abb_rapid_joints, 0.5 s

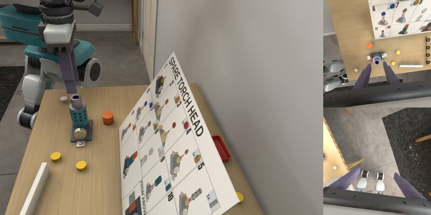R joints 123 13 -95 79 -58 98 -113, 439 -30 279, 0 0 -100, 0 -100 0, 128. L joints -25 125 19 89 121 -82 129, 438 457 180, 0 0 -100, 88 48 0, 45. Torso joints 312. Base. Camera 880 829 547, -75 -21 -63, -32 95 6
T_ROB_R: MoveAbsJ [123.4,13.5,-95.5,79.4,-58.5,98.4,-113.3], vmax, fine, tool0;
T_ROB_R: g_MoveTo 128.0;
T_ROB_L: MoveAbsJ [-24.6,124.6,18.7,89.5,121.4,-81.6,128.8], vmax, fine, tool0;
T_ROB_L: g_MoveTo 44.9;
Set_torso [312.0];
Set_base [0.0,0.0,0.0];

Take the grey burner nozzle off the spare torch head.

T_ROB_R: MoveAbsJ [123.4,13.5,-95.5,79.4,-58.4,98.4,-113.3], vmax, fine, tool0;
T_ROB_L: MoveAbsJ [-29.6,122.2,16.9,93.0,117.8,-73.5,130.7], vmax, fine, tool0;
Set_base [0.0,-0.1,0.0];
